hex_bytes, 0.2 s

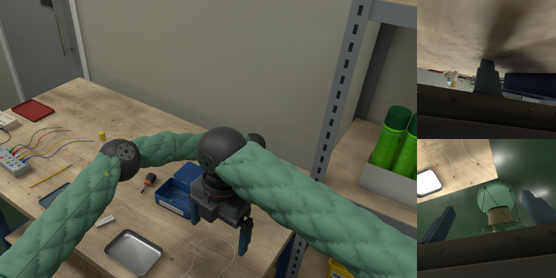R 30 595 490, 0 100 0, 77 0 -63, 110. L 13 919 1046, -76 64 4, -5 0 -100, 0. Camera 940, 1 59 81, 100 -2 0

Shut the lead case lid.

80C7F28058008007FD0007F87FD81C7FE8007FEFFF
